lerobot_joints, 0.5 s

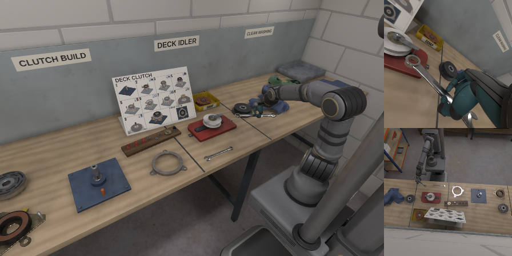R joints -108 11 -124 125 -1 25 16, 447 -101 132, 0 0 -100, 88 -48 0, 7, tips 15 24 91, 15 50 92, 5 37 53. Torso joints 518. Base. Camera -122 710 735, 65 -46 -61, -55 -83 5
{"j1.pos": -108.4, "j2.pos": 11.0, "j3.pos": -124.3, "j4.pos": 125.3, "j5.pos": -0.6, "j6.pos": 25.0, "j7.pos": 16.0, "grip.pos": 9, "thumb_x.pos": 14.5, "thumb_y.pos": 23.9, "thumb_z.pos": 91.3, "index_x.pos": 15.0, "index_y.pos": 49.6, "index_z.pos": 92.4, "middle_x.pos": 5.1, "middle_y.pos": 37.4, "middle_z.pos": 52.6, "t1.pos": 517.9, "forward.pos": 0.0, "left.pos": 0.0, "turn_left.pos": 0.0}

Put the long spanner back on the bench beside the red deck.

{"j1.pos": -119.8, "j2.pos": 2.9, "j3.pos": -129.8, "j4.pos": 121.0, "j5.pos": 12.4, "j6.pos": 24.7, "j7.pos": -14.4, "grip.pos": 0, "thumb_x.pos": 14.7, "thumb_y.pos": 28.4, "thumb_z.pos": 87.9, "index_x.pos": 16.4, "index_y.pos": 41.4, "index_z.pos": 88.1, "middle_x.pos": 5.1, "middle_y.pos": 37.5, "middle_z.pos": 52.5, "t1.pos": 517.9, "forward.pos": 0.0, "left.pos": -0.1, "turn_left.pos": 0.0}
